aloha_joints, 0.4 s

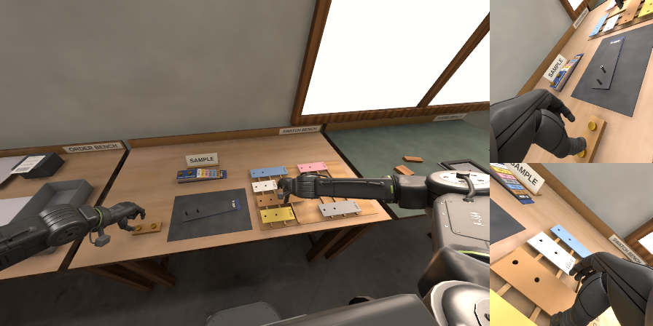R joints 71 60 -104 112 28 -51 82, 497 -239 43, 0 4 -100, 100 -3 0, 62, tips 12 2 104, 18 76 105, 3 77 105, -11 77 102, -23 78 91. L joints 94 80 -122 119 63 -29 20, 441 298 95, 0 0 -100, -86 50 0, 17, tips 13 -19 104, 13 -60 105, 5 -37 63, -8 -34 56, -18 -33 51. Torso joints 797. Base. Camera 134 -14 625, 70 -12 -71, -17 -98 0
[1.638, 1.404, -2.130, 2.069, 1.102, -0.507, 0.352, 0.21, 0.013, -0.019, 0.104, 0.013, -0.060, 0.105, 0.005, -0.037, 0.063, -0.008, -0.034, 0.056, -0.018, -0.033, 0.051, 1.245, 1.056, -1.823, 1.959, 0.482, -0.882, 1.436, 0.77, 0.012, 0.002, 0.104, 0.018, 0.076, 0.105, 0.003, 0.077, 0.105, -0.011, 0.077, 0.102, -0.023, 0.078, 0.091, 0.797, 0.000, 0.000, 0.000]

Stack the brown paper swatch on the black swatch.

[1.638, 1.404, -2.130, 2.069, 1.103, -0.507, 0.351, 0.20, 0.013, -0.019, 0.104, 0.013, -0.060, 0.105, 0.005, -0.037, 0.062, -0.008, -0.034, 0.056, -0.018, -0.033, 0.051, 1.183, 1.025, -1.822, 1.906, 0.418, -0.850, 1.474, 0.78, 0.012, 0.001, 0.104, 0.018, 0.076, 0.105, 0.003, 0.077, 0.105, -0.011, 0.077, 0.102, -0.023, 0.078, 0.091, 0.797, 0.000, 0.000, 0.000]
